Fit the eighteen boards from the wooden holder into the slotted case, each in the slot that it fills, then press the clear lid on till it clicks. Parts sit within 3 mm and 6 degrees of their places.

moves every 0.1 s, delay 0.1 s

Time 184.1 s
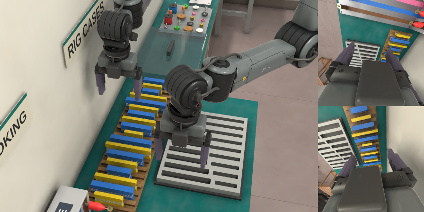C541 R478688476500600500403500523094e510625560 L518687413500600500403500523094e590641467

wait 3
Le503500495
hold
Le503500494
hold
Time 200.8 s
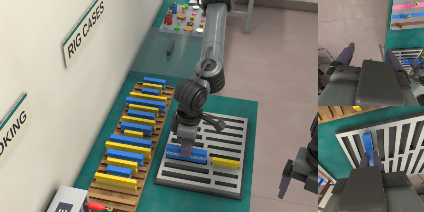C541 R526728458500600500523500597017e550642536 L583687382500600500412500548094e633643456

R501501500
R501504500
R500506500
R500507500
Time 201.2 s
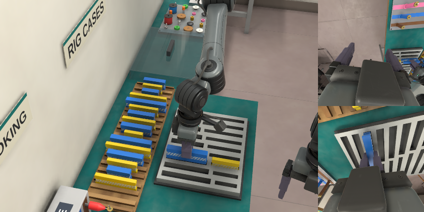C541 R526730458500600500523500597017e550642536 L583687382500600500412500548094e633643456

R500508500
R500508500
R500508500500500500510
R500505500500500500507
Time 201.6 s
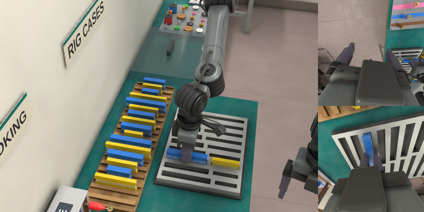C541 R526733458500600500523500597017e552642534 L583687382500600500412500548094e633643456

hold
hold
hold
hold
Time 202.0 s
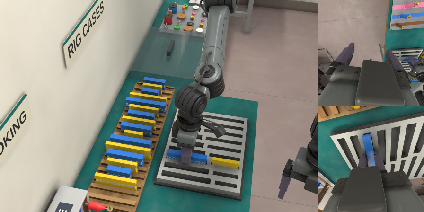C541 R526734458500600500523500597024e552642534 L583687382500600500412500548094e633644456

R500498500
R499489500
R498479500500500500494
R491474497
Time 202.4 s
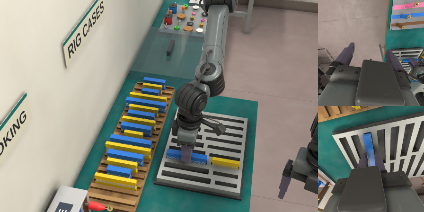C541 R526729458500600500523500597018e550642536 L583687382500600500412500548094e633643456

R482475492
R468484485
R457495481
R453500479
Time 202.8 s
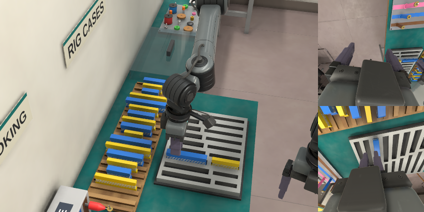C541 R513722452500600500523500597018e544644531 L583687382500600500412500548094e633644456

R453500478
R453499479
R452499479
R452499479
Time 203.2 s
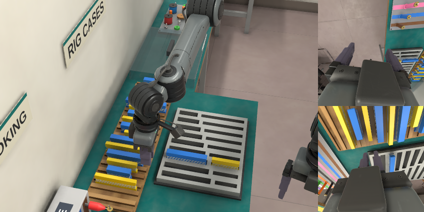C541 R492722443501600500523500597018e536644516 L583687382500600500412500548094e634643456

R455501480
R464510485
R476517490
R489513495
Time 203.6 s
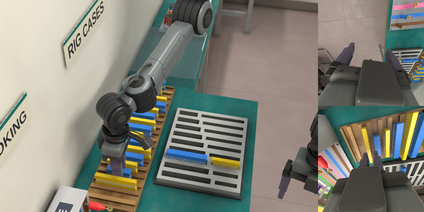C541 R476726436501600500523499597018e527641503 L583687382500600500412500548094e634643456

hold
hold
hold
R500509500
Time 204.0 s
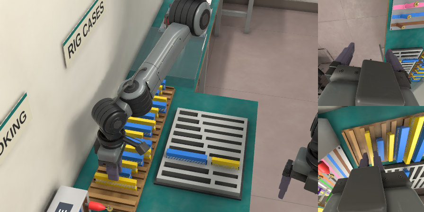C541 R475727436500600500523500597018e526641502 L583687382500600500412500548094e633643456

R500517500
R500516500
R500511500
hold
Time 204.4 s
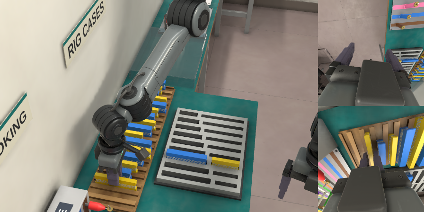C541 R475733436500600500523500597018e525640499 L583687382500600500412500548094e633643456

R500502500
R500500500500500500482
hold
hold
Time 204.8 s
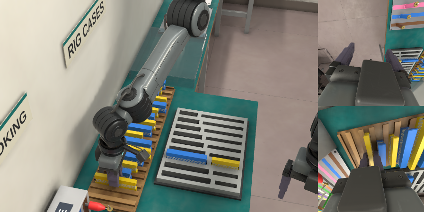C541 R475734436500600500523500597018e525640499 L583687382500600500412500548094e633643456

hold
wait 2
R500499500
R500491500
R500481500
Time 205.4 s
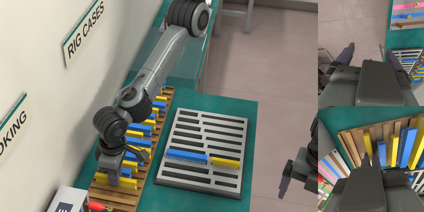C541 R475733436500600500523500597011e525640500 L583687382500600500412500548094e633643456

R502474502
R507473505500500500500
R519480512
R532490520
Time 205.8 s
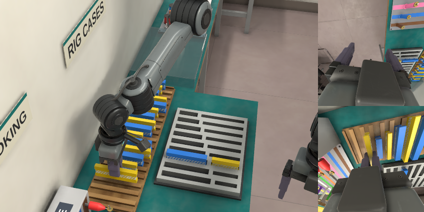C541 R478722437500600500523500597011e530642508 L583687382500600500412500548094e633643456

R540497525
R542500526
R542500526
R542501526e517499538
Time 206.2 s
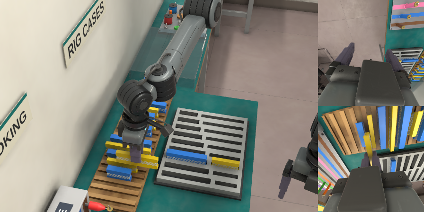C541 R495720448500600500523500597011e540644524 L583687382500600500412500548094e633643456

R542501526
R542500526
R542500525
R542501526
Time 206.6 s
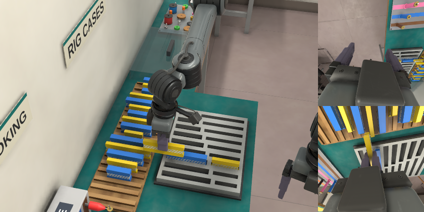C541 R514720459500600500523500597011e546642540 L583687382500600500412500548094e633643456

R542501526
R542500526
R542500526
R541500526
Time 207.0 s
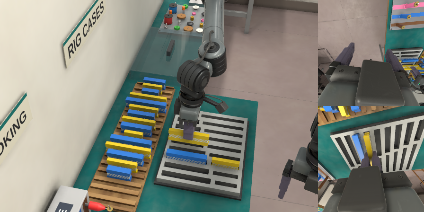C541 R532720470500600500523500597011e549638553 L583687382500600500412500548094e633643456

R542500526
R541501525
R536506522e506492515
R529511518e509493511
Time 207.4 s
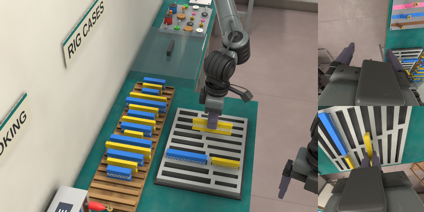C541 R551721481500600500523500597011e551634561 L583687382500600500412500548094e633643456

R517516511
R508518504
R502512501
R500504500
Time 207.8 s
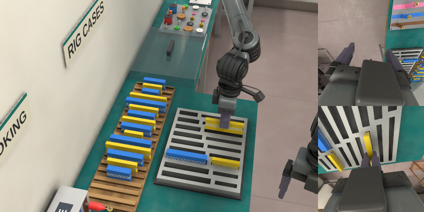C541 R557728485500600500523500597011e556633562 L583687382500600500412500548094e633643456

hold
hold
R500502500
R500504500
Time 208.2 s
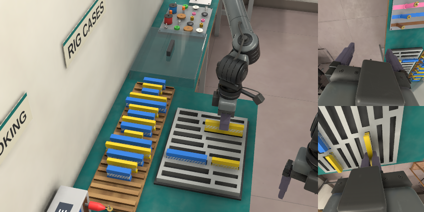C541 R557728485500600500523500597011e556633562 L583687382500600500412500548094e633643456

R500507500
R499510500
R499510499
R500508500500500500510
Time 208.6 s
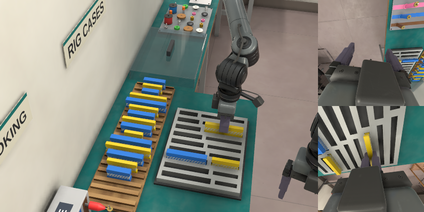C541 R557732485500600500523500597011e558633560 L583687382500600500412500548094e633643456

R500505500500500500507
hold
hold
R500498500
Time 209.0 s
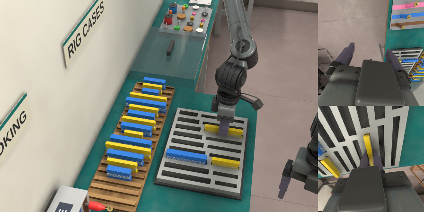C541 R557734485500600500523500597021e558633560 L583687382500600500412500548094e633643456

R500489500
R499480499500500500506
R491475496
R482475490
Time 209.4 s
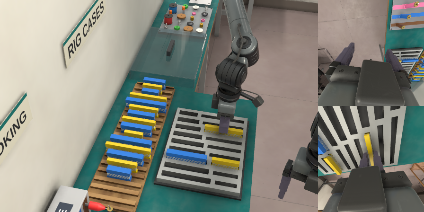C541 R556728485500600500523500597018e555633562 L583687382500600500412500548094e633643456

R469484483
R459495477
R455499475
R454500475
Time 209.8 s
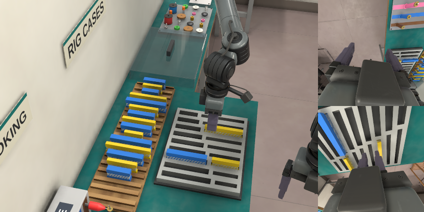C541 R541722477500600500523500597024e551637556 L583687382500600500412500548094e633643456

R454500476
R454500476
R455500475
R454500475
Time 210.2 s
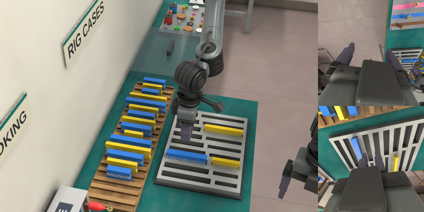C541 R521722467500600500523500597024e549641544 L583687382500600500412500548094e634643456

R454499475
R454499475
R455499476
R455499476
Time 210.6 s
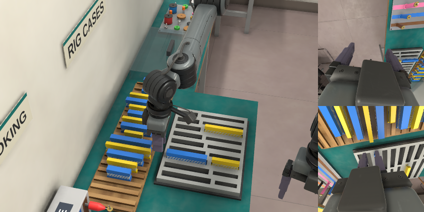C541 R501722456500600500523500597024e542644528 L583687382500600500412500548094e634643456

R454500475
R455501476
R465509481
R477517488
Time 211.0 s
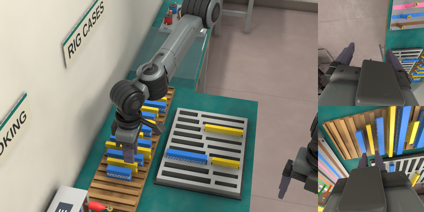C541 R481723445500600500523500597024e532643513 L583687382500600500412500548094e634643456

R490514495
hold
hold
hold
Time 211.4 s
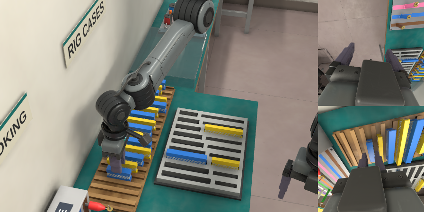C541 R477727443500600500523500597024e530643509 L583687382500600500412500548094e634643456

hold
hold
R500509500
R500517500
R500516500
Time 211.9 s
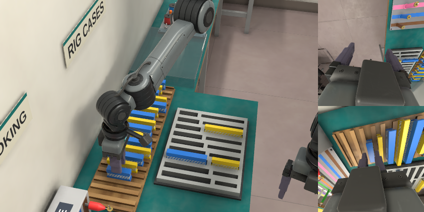C541 R477730443500600500523500597024e529642508 L583687382500600500412500548094e633643456

R500511499
R500506500
hold
hold
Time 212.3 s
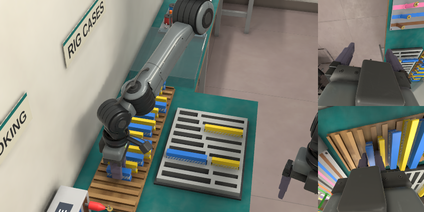C541 R477734443500600500523500597024e529642507 L583687382500600500412500548094e633643456

R500500500500500500476
hold
hold
hold
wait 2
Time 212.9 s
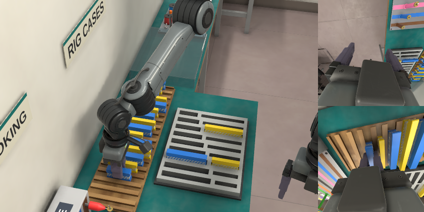C541 R477734443500600500523500597017e529642507 L583687382500600500412500548094e633643456

R500498500
R500490500
R500481500
R502475502
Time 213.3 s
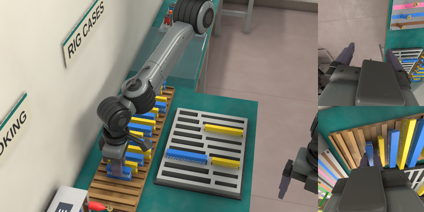C541 R477730443500600500523500597017e530642508 L583687382500600500412500548094e633643456

R505473506
R515480517
R525489528
R533497536
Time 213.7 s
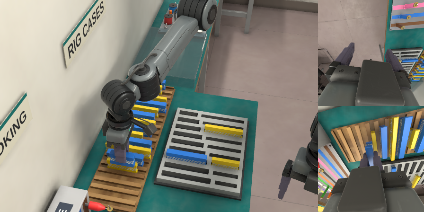C541 R483721450500600500523500597017e535644520 L583687382500600500412500548094e633643456

R536500539
R536501539
R536501540e525492545
R536500540
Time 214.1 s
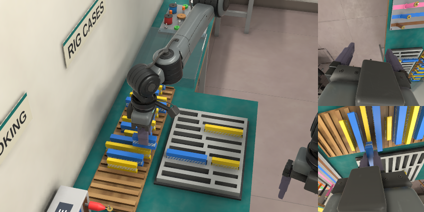C541 R499721467500600500523500597017e547642539 L583687382500600500412500548094e633643456

R535500540
R536501539
R536501539
R536500540
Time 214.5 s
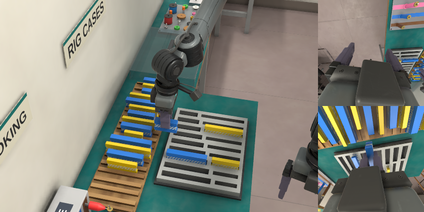C541 R515721485500600500523500597017e559635556 L583687382500600500412500548094e633643456

R535501538
R530506533
R523511525e517483514
R514516514e505493508
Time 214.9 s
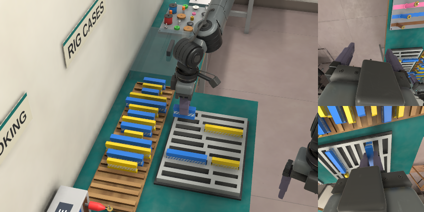C541 R529723499500600500523500597017e569625566 L583687382500600500412500548094e633643456

R505518506e495501503
R500512502e495502500
R500504500
hold
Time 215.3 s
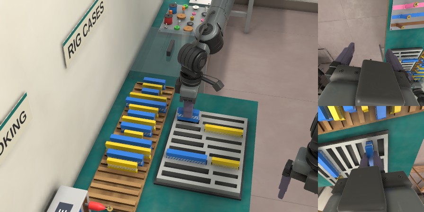C541 R530728501500600500523500597017e568625566 L583687382500600500412500548094e633643456

hold
R499502500
R500504500
R500507500
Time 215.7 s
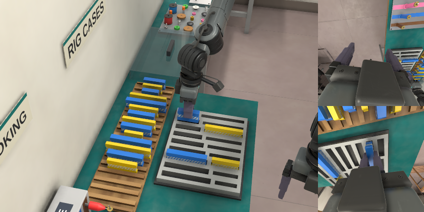C541 R530729500500600500523500597017e568626566 L583687382500600500412500548094e634643456

R500510500
R500510500
R500509500500500500510
R500505500500500500507
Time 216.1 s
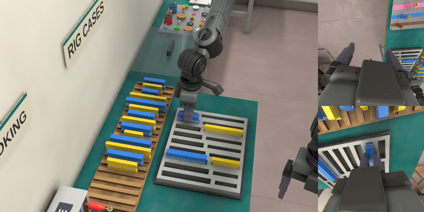C541 R530733501500600500523500597017e568627564 L583687382500600500412500548094e634643456

hold
hold
R500498500
R500489500
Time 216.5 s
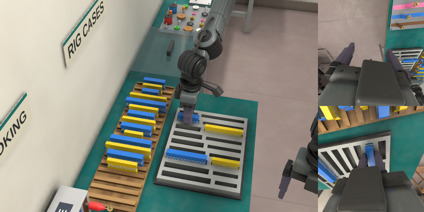C541 R530733500500600500523500597024e568627564 L583687382500600500412500548094e633643456

R499480499500500500494
R493475493
R486475486
R476484477
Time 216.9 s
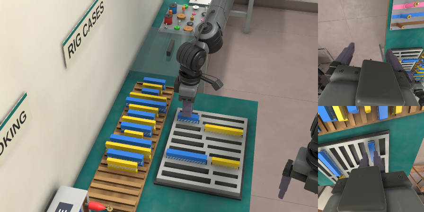C541 R527723497500600500523500597018e566626566 L583687382500600500412500548094e633643456

R469495470
R467499466
R467500467
R467500468
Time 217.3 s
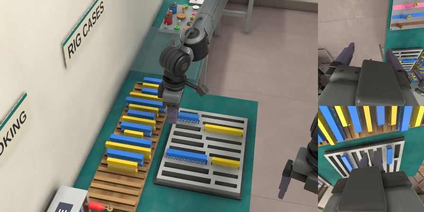C541 R513722484500600500523500597018e558635555 L583687382500600500412500548094e634643456

R467500468
R467499467
R467499467
R467500468
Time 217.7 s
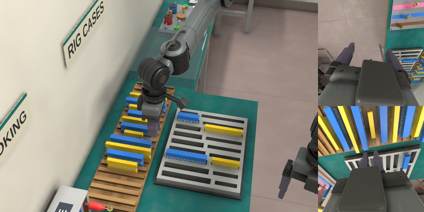C541 R498722470500600500523500597018e548642540 L583687382500600500412500548094e634643456

R467500468
R467499468
R468501468
R475510474
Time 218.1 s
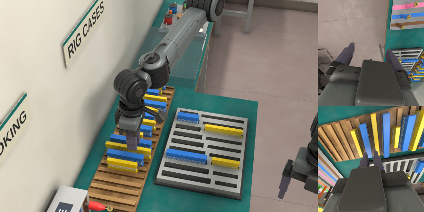C541 R484722456500600500523500597018e537644524 L583687382500600500412500548094e634643456

R483517482
R492513492
hold
hold
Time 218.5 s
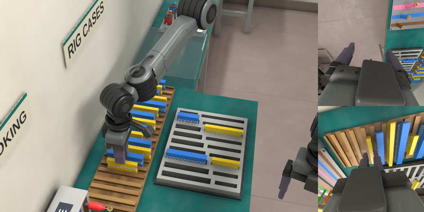C541 R479727451500600500523500597018e533644517 L583687382500600500412500548094e634643456

hold
R500500500
hold
R500505500
R500513500
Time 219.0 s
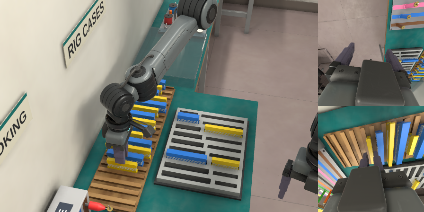C541 R479728451500600500523500597018e533644517 L583687382500600500412500548094e633643456

R500517499
R500514499
R500508500
hold
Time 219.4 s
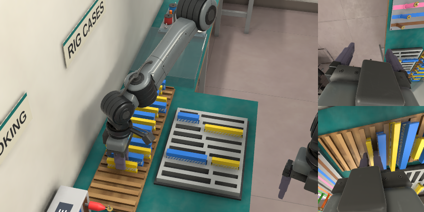C541 R479734451500600500523500597018e532643514 L583687382500600500412500548094e633643456

hold
R499500500500500500482
hold
hold
hold
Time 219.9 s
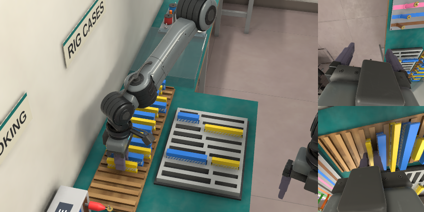C541 R479734451500600500523500597013e532643514 L583687382500600500412500548094e633643456

hold
hold
R500498500
R500490500
R501481500
